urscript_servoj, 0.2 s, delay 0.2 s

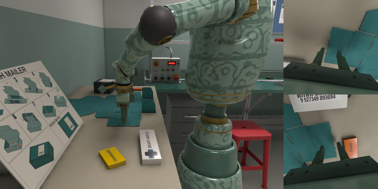R joints 62 59 -85 90 98 -75 52, 438 -353 33, 0 8 -100, 3 -100 -8, 40. L joints 80 36 -113 98 92 -67 88, 425 161 34, 1 -9 -100, 3 -100 9, 40. Torso joints 385. Base. Camera 334 938 361, 2 -96 -28, -100 -3 1
servoj([1.0751, 1.0298, -1.4911, 1.5723, 1.7031, -1.3116, 0.9050]) # right
rq_move(163) # right
servoj([1.4032, 0.6220, -1.9686, 1.7065, 1.6046, -1.1617, 1.5440]) # left
rq_move(162) # left
set_torso([0.385])
set_base([0.000, 0.000, 0.0000])

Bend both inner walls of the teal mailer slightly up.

servoj([1.0438, 0.9862, -1.4931, 1.5143, 1.6743, -1.2716, 0.8820]) # right
servoj([1.3583, 0.5931, -1.9653, 1.6410, 1.5805, -1.1291, 1.5123]) # left
rq_move(161) # left
